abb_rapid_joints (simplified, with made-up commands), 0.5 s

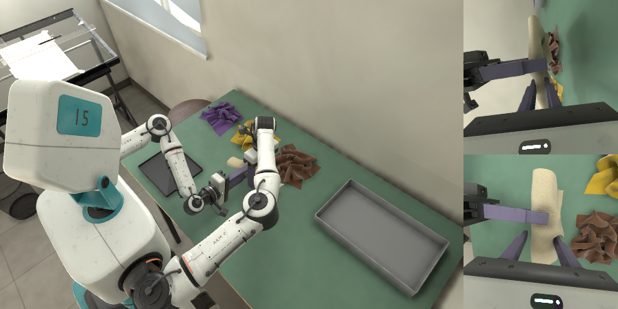R joints 97 8 -96 54 -76 95 -45, 551 -67 104, -12 0 -99, 99 1 -12, 70. L joints 88 3 -120 109 6 -102 31, 546 -13 111, 98 1 -18, -18 0 -98, 22. Torso joints 274. Base. Camera 82 -532 1025, 40 52 -76, 74 -67 -7
T_ROB_R: MoveAbsJ [97.4,8.3,-96.2,54.0,-76.0,95.1,-44.8], v10, fine, tool0;
T_ROB_R: g_MoveTo 69.9;
T_ROB_L: MoveAbsJ [88.4,3.1,-119.8,108.8,6.4,-102.1,31.3], v10, fine, tool0;
T_ROB_L: g_MoveTo 21.8;
Set_torso [274.1];
Set_base [0.0,0.0,0.0];

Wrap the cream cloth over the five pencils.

T_ROB_R: g_MoveTo 60.9;
T_ROB_L: g_MoveTo 19.0;
Set_base [-0.1,0.0,0.0];
